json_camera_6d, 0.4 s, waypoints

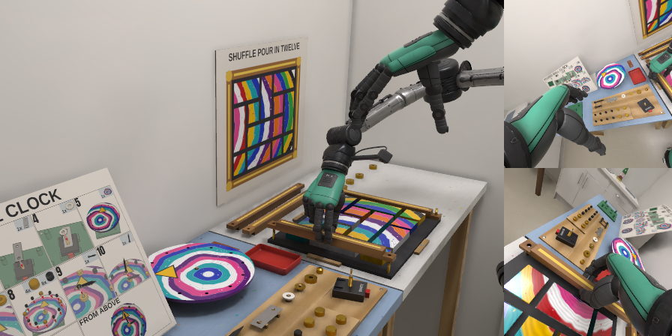R 166 145 1203, 0 95 31, -49 27 -83, 17, tips 15 31 124, 23 63 125, 6 62 125, -10 43 56, -22 42 51. L 214 -66 801, -1 95 32, 96 10 -26, 96, tips 15 12 123, 21 -106 124, 4 -106 125, -13 -107 122, -28 -104 102. Base. Camera 574, 1 -95 -32
{"right": {"position": [0.166, 0.145, 1.203], "rotation": [0.869, 0.156, -0.469, -0.495, 0.271, -0.826], "gripper": 0.017, "thumb": [0.015, 0.031, 0.124], "index": [0.023, 0.063, 0.125], "middle": [0.006, 0.062, 0.125], "ring": [-0.010, 0.043, 0.056], "little": [-0.022, 0.042, 0.051]}, "left": {"position": [0.214, -0.066, 0.801], "rotation": [0.282, -0.299, 0.912, 0.959, 0.100, -0.264], "gripper": 0.096, "thumb": [0.015, 0.012, 0.123], "index": [0.021, -0.106, 0.124], "middle": [0.004, -0.106, 0.125], "ring": [-0.013, -0.107, 0.122], "little": [-0.028, -0.104, 0.102]}, "base": [0.000, 0.000, 0.000]}

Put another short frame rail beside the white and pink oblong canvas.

{"right": {"position": [0.168, 0.146, 1.203], "rotation": [0.868, 0.156, -0.471, -0.496, 0.270, -0.825], "gripper": 0.003, "thumb": [0.017, 0.050, 0.117], "index": [0.022, 0.053, 0.122], "middle": [0.006, 0.052, 0.121], "ring": [-0.011, 0.043, 0.056], "little": [-0.021, 0.040, 0.052]}, "left": {"position": [0.215, -0.067, 0.801], "rotation": [0.283, -0.300, 0.911, 0.959, 0.101, -0.264], "gripper": 0.096, "thumb": [0.015, 0.012, 0.123], "index": [0.021, -0.106, 0.124], "middle": [0.004, -0.106, 0.125], "ring": [-0.013, -0.107, 0.122], "little": [-0.028, -0.104, 0.102]}, "base": [0.000, 0.000, 0.001]}
